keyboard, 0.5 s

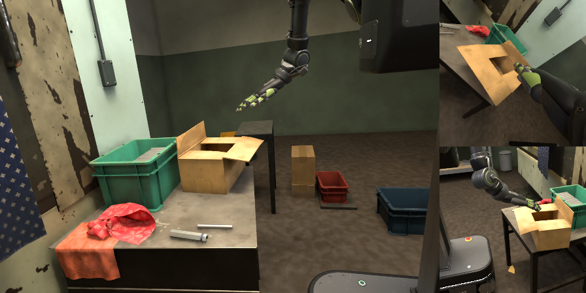R 137 166 901, -5 100 0, -100 -5 3, 25, tips 54 94 69, 29 132 87, 5 140 91, -18 133 87, -41 113 77. Camera 861, -3 28 96, 99 10 0

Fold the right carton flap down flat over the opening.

esc
